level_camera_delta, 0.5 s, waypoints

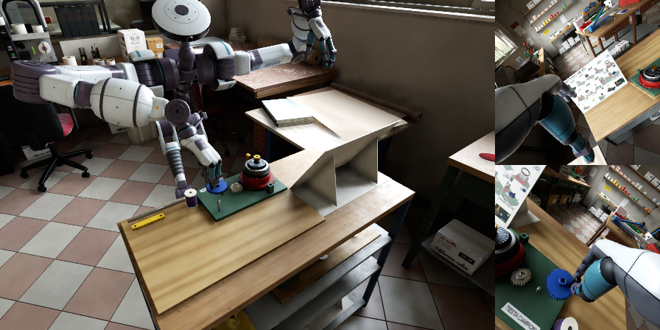R -129 602 791, 1 100 -1, 69 -1 -72, 1, tips 21 43 153, 25 73 155, 8 56 78. L 306 322 1308, 0 100 0, -49 0 87, 119, tips 21 14 152, 30 -130 154, 6 -130 154. Base. Camera 746, 0 56 83, 100 0 0

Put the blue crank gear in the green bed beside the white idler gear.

R509520544500534500499t504521493i503479492m500500500 L500500500 B500500500
